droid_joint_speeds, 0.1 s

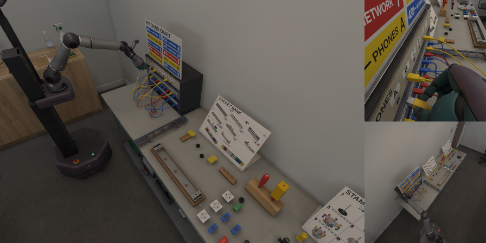R joints 29 42 29 71 108 -52 -48, 724 -239 1031, 59 -3 -81, -6 -100 0, 2, tips 16 35 125, 16 60 126, 7 45 64, -10 42 58, -22 41 52. Torso joints 623. Base. Camera 161 -1588 1842, 40 59 -70, 84 -55 2

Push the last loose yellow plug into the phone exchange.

[-0.08, -0.02, -0.08, 0.07, -0.27, 0.06, -0.28, 1.00, 0.000, 0.000, 0.000, 0.000, 0.000, 0.000, 0.000, 0.000, 0.000, 0.000, 0.000, 0.000, 0.000, 0.000, 0.000, 0.000, 0.000, 0.000, 0.00]
